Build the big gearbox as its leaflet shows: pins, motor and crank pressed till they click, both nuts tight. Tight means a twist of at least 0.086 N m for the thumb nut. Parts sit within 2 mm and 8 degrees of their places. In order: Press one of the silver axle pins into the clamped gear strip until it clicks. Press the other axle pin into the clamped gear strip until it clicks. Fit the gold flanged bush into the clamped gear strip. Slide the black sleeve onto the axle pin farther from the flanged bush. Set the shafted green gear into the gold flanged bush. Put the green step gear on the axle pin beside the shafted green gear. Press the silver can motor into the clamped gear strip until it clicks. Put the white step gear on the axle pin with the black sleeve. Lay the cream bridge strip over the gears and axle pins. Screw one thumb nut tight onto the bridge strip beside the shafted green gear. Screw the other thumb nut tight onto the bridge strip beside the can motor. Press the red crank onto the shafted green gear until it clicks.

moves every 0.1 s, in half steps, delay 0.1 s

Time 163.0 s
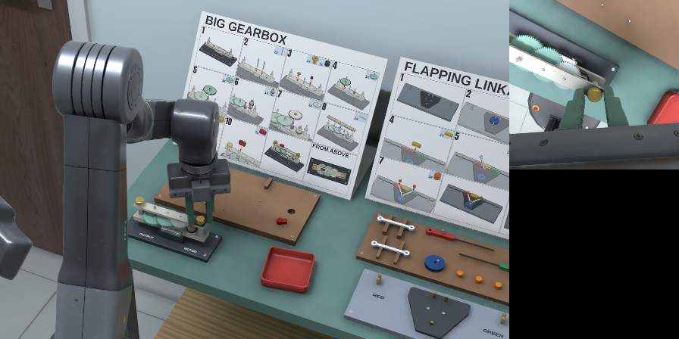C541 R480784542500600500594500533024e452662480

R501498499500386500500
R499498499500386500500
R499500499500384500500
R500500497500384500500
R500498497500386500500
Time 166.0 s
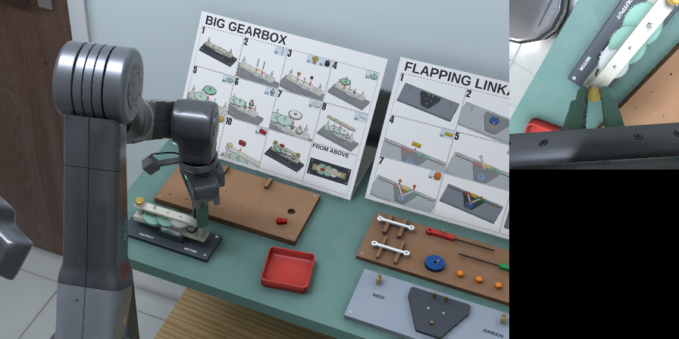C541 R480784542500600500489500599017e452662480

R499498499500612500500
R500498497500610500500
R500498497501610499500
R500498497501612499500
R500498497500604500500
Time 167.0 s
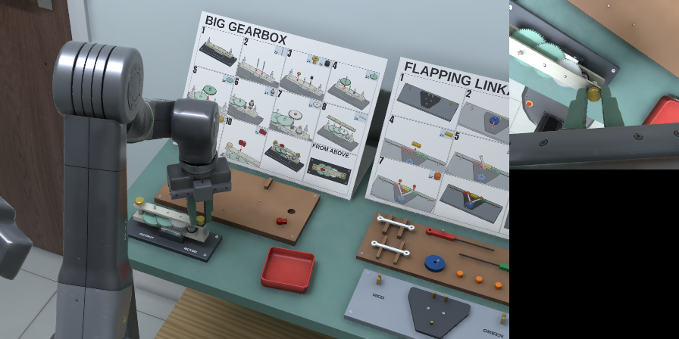C541 R480784542500600500597500524017e452662480

R499498499501530501500
R500498497500522500500
hold
hold
hold
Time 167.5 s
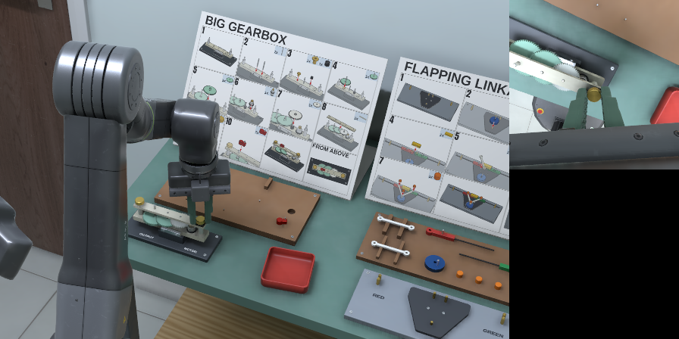C541 R480784542500600500600500510017e452662480

hold
hold
R498498496
hold
hold
R498498496500500500510
R498498496500500500509
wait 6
R503478500500498500500
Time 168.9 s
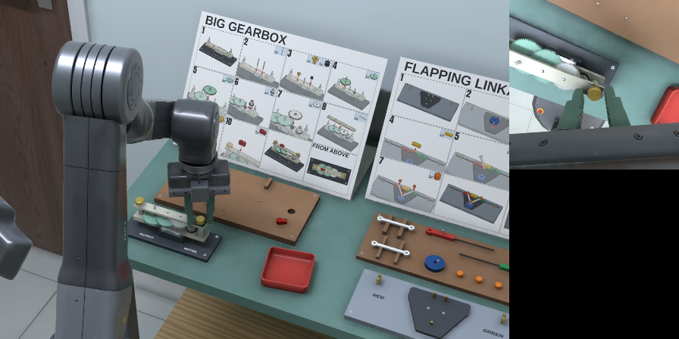C541 R480784542500600500600500510026e452662480

R509458502500488500500
R537460513500458500500
R569474523500428500500
R583490528500416500500
R583500528500412500500
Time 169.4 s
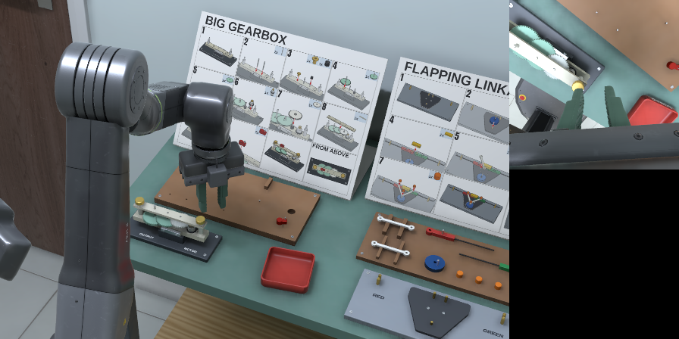C541 R490776546500600500588500547026e457663481

R582508526500410500500
R582518526501412499500
R580532528501412499500
R575544525500418500500
R550548516500444500500
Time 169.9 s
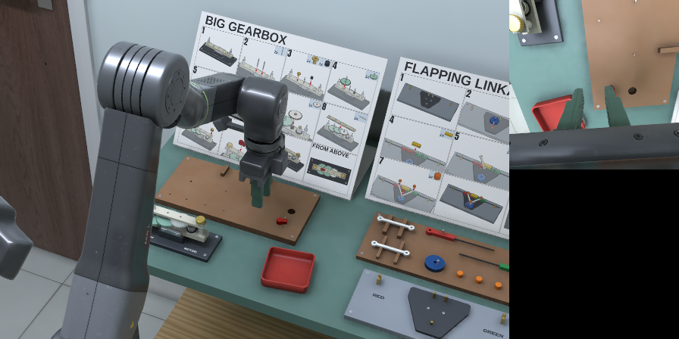C541 R511781553500600500532500595026e467670490

R524544506501472499500
R507526501501488499500
hold
hold
hold
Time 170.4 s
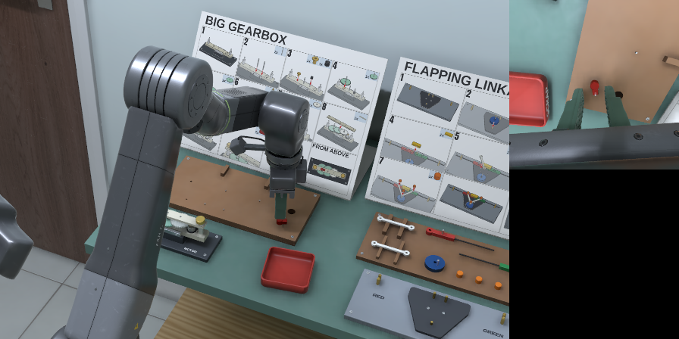C541 R518790556500600500504500600026e473676497

hold
hold
hold
R497498500
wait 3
R501520499
R501538499
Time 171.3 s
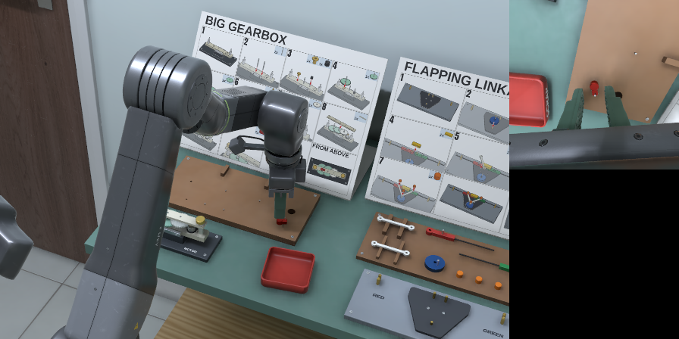C541 R518790556500600500504500600026e473676498

R500536500
R499520499
R499510499
hold
hold
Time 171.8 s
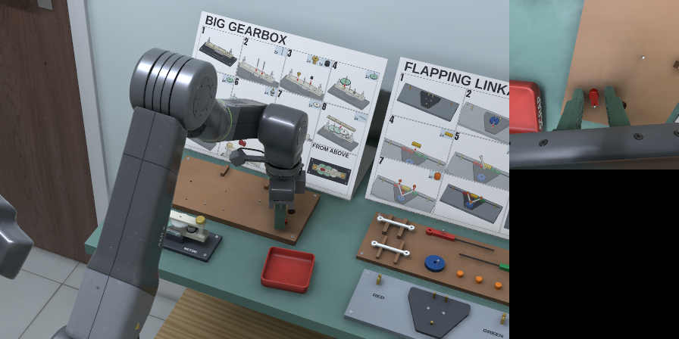C541 R518798556500600500504500600026e474679501

R499498499500498500474
hold
hold
hold
hold
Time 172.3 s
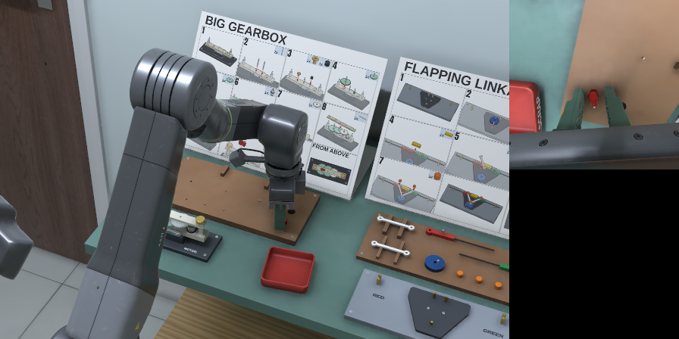C541 R518798556500600500503500600012e474679501

hold
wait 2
R497476497
R489454498500502500500
R460442496501508499500
R429440494500512500500
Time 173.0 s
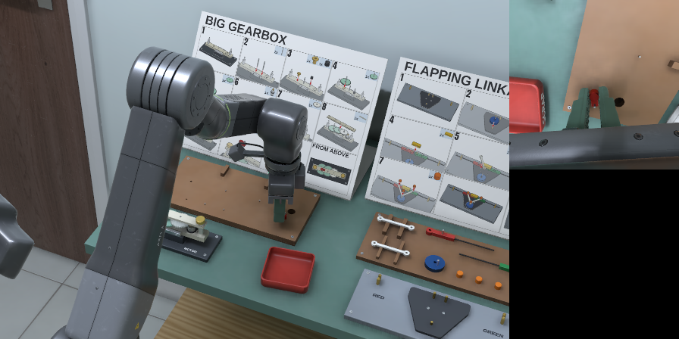C541 R516791556500600500505500600012e470674496

R409448492500514500500
R401464493500518500500
R395476493499518501500
R394482492499518501500
R394488492500518500500
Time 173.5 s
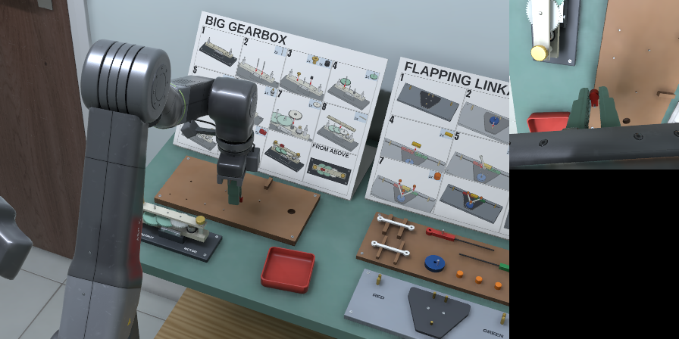C541 R490781554500600500520500598012e455666487

R394492492500518500500
R394496492501518501500
R399502491501518501500
R422508493499514501500
R450512495499508501500
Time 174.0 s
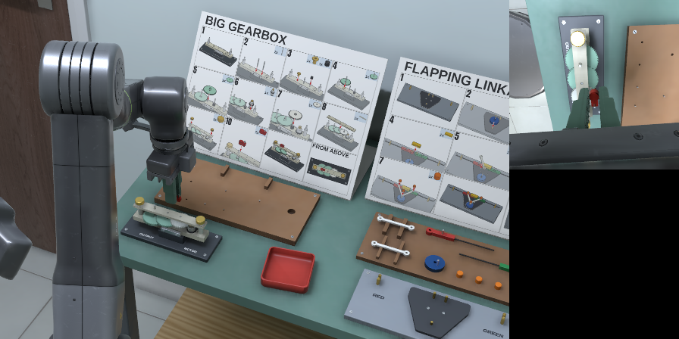C541 R461780552501600500537500593012e444663482

R477508498501504501500
R494502497
hold
hold
hold
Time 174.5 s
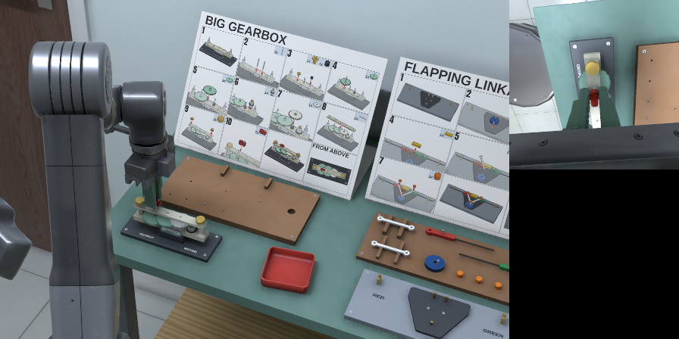C541 R457781552500600500539500592012e443663482

hold
hold
R501500499
hold
hold
R501498499
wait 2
R500502497
R500506497
R500508497
R500508500
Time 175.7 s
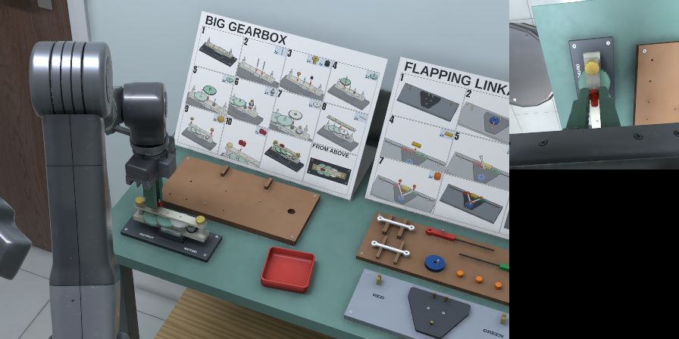C541 R457783552500600500539500592012e443663483

hold
R500500497
hold
hold
R501504499
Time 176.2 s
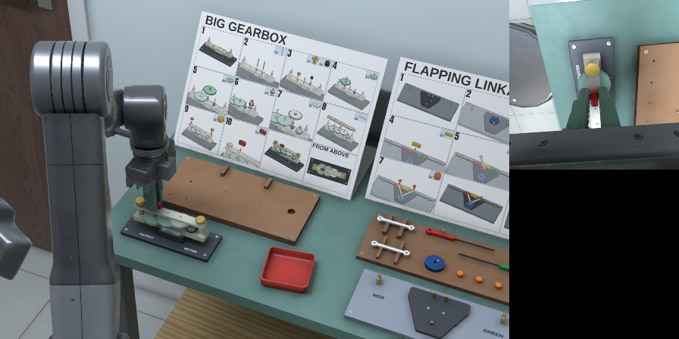C541 R457784552500600500539500592012e443663483

R501512499
R500514497
R500516497
hold
hold
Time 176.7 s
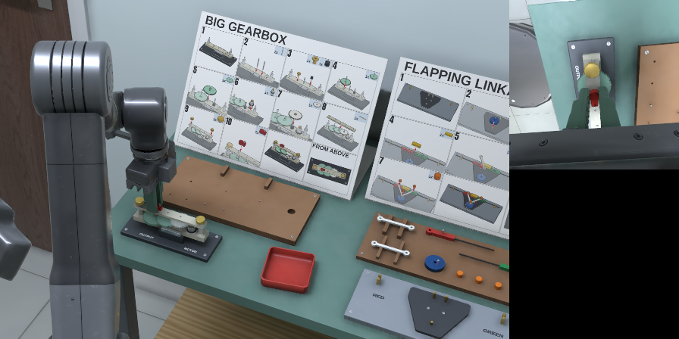C541 R457785552500600501539499592012e443664484

hold
R500502497
R500492497
R500490497
R501492499
hold
